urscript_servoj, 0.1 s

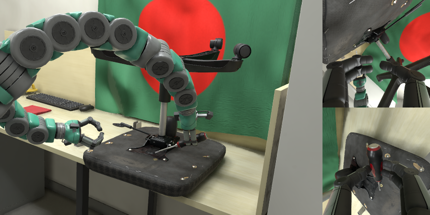R joints 44 15 -5 18 42 14 104, 739 -604 190, 58 -2 -81, -78 -28 -55, 21, tips 0 -19 145, 12 21 147, -12 18 146. L joints -30 16 -12 30 5 -24 -113, 682 -266 157, 75 -65 -13, 57 53 63, 12, tips 0 15 129, 12 -14 130, -12 -14 130. Camera -406 -931 591, 90 36 -25, 38 -92 7
servoj([0.7593, 0.2585, -0.0918, 0.3056, 0.7244, 0.2374, 1.8075]) # right
rq_move(212) # right
set_thumb([0.000, -0.019, 0.145]) # right
set_index([0.012, 0.021, 0.147]) # right
set_middle([-0.012, 0.018, 0.146]) # right
servoj([-0.5190, 0.2757, -0.2145, 0.5286, 0.0926, -0.4199, -1.9807]) # left
rq_move(230) # left
set_thumb([0.000, 0.015, 0.129]) # left
set_index([0.012, -0.014, 0.130]) # left
set_middle([-0.012, -0.014, 0.130]) # left

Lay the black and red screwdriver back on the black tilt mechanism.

servoj([0.7983, 0.2950, -0.1114, 0.2538, 0.6942, 0.2959, 1.9481]) # right
rq_move(243) # right
set_thumb([0.000, -0.001, 0.137]) # right
set_index([0.012, 0.003, 0.140]) # right
set_middle([-0.012, 0.006, 0.141]) # right
servoj([-0.5182, 0.2757, -0.2149, 0.5285, 0.0912, -0.4201, -1.9800]) # left
